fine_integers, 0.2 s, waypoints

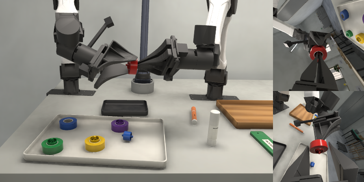R 374 -22 1001, 12 92 -38, 69 20 70, 62. L 372 -1 995, 22 -97 6, 71 12 -70, 4. Camera 1082 34 1152, -95 -5 -31, -6 100 2
37425,-2202,100131,-9737,-21603,-15205,6176,37234,-84,99511,4970,16978,-16407,445

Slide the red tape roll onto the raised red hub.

37433,-2208,100125,-9728,-21609,-15202,6776,37242,-81,99524,4992,16970,-16420,0
